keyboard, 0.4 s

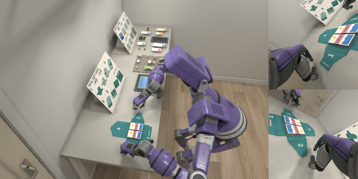R -17 1128 924, -15 99 4, -87 -11 -48, 10, tips 17 29 107, 18 65 108, 6 43 74, -10 40 66. L -89 1128 573, -15 99 -1, 81 12 -57, 11, tips 17 -27 106, 18 -64 107, 7 -43 74, -10 -40 66. Base. Camera 1163, -3 71 71, 100 4 0

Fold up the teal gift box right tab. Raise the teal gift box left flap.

R> d1 f12 w1 q1 L> d1 f12 x2 thumb 0 -1 0
